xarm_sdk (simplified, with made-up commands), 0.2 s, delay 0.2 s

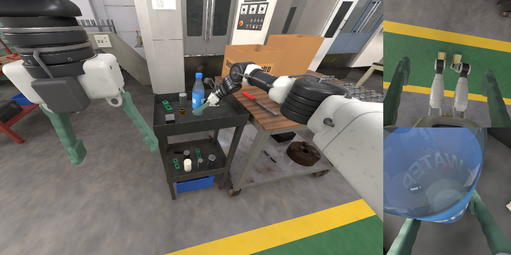R 882 -190 903, 38 57 -73, 83 -55 0, 64. L 424 93 1130, 0 0 -100, 0 -100 0, 124. Camera 234 -18 1327, 74 -15 -65, -20 -98 0
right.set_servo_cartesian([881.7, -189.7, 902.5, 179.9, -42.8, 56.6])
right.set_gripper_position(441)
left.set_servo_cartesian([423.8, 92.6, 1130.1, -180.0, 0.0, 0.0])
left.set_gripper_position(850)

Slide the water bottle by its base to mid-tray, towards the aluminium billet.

right.set_servo_cartesian([898.4, -191.1, 900.0, 180.4, -43.0, 45.1])
right.set_gripper_position(432)
left.set_servo_cartesian([423.8, 93.4, 1129.9, -180.0, 0.0, 0.0])
